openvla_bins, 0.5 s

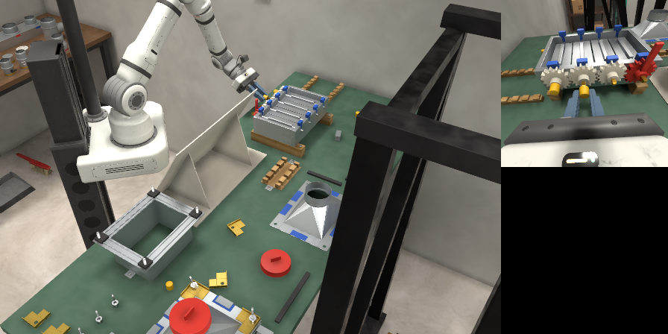R 51 -277 1829, 73 68 -4, -54 54 -64, 18. Base. Camera 1051, -1 -77 -64

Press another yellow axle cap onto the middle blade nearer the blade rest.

145 135 119 127 129 128 1 128 128 128
